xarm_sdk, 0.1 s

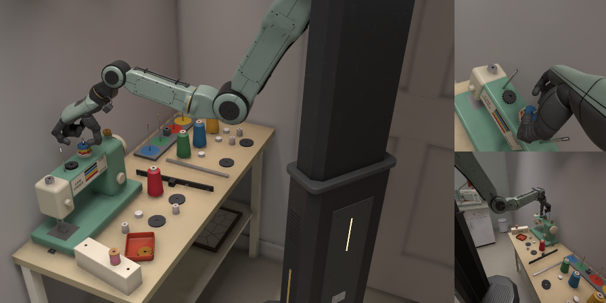R 477 502 270, 2 5 -100, 48 88 5, 29, tips 22 23 129, 22 90 130, 8 53 90, -14 48 80. Base. Camera -918 764 1102, 74 -41 -54, -48 -88 0
arm.set_servo_cartesian([476.7, 502.2, 269.7, 177.1, 0.0, 151.3])
arm.set_gripper_position(218)
arm.move_thumb(22.2, 22.7, 128.7)
arm.move_index(21.8, 89.8, 130.5)
arm.move_middle(8.0, 52.7, 89.7)
arm.move_ring(-13.5, 48.0, 79.6)
base.move(0.0, 0.0, 0.0)

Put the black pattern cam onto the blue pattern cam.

arm.set_servo_cartesian([459.2, 524.4, 268.6, 177.1, 0.0, 151.3])
arm.set_gripper_position(219)
arm.move_thumb(21.3, 22.1, 128.7)
arm.move_index(21.6, 89.8, 130.4)
arm.move_middle(8.0, 52.7, 89.8)
arm.move_ring(-13.5, 48.0, 79.7)
